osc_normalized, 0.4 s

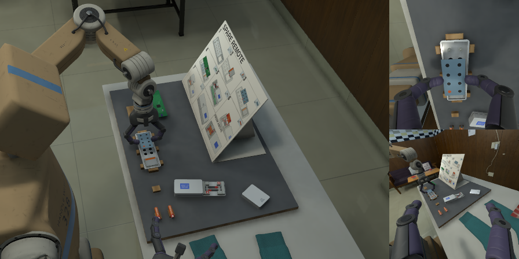R 358 -195 1061, 49 82 -31, 80 -56 -21, 126, tips 0 -74 146, 0 74 147. L 365 292 848, 0 -9 -100, 100 0 0, 37, tips 0 27 130, 0 -26 130. Base. Camera 176 -723 2006, 23 65 -73, 96 -28 5

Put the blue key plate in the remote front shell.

[-0.002, 0.002, 0.001, 0.000, 0.000, 0.000, -1.00, 0.000, 0.000, 0.000, 0.000, 0.000, 0.000, 0.025, -0.007, -0.073, 0.013, -0.014, 0.000, 0.66, 0.000, 0.000, 0.000, 0.000, 0.000, 0.000, 0.000, 0.000, 0.000]
